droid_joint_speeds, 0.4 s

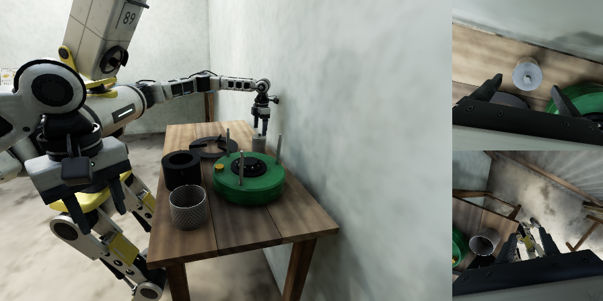R joints 96 89 -63 129 -67 115 80, 267 -348 1040, 0 1 -100, -57 -82 -1, 45. L joints 98 49 -101 62 -83 88 -148, 543 393 921, 0 0 -100, 34 -94 0, 100. Torso joints 355. Base. Camera 504 -573 1290, -12 88 -45, 99 13 -1

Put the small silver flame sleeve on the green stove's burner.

[0.00, 0.09, 0.03, -0.01, -0.01, 0.05, -0.10, 0.59, 0.00, 0.00, 0.00, 0.00, 0.00, 0.00, 0.00, 0.09, 0.001, 0.000, 0.000, 0.000]
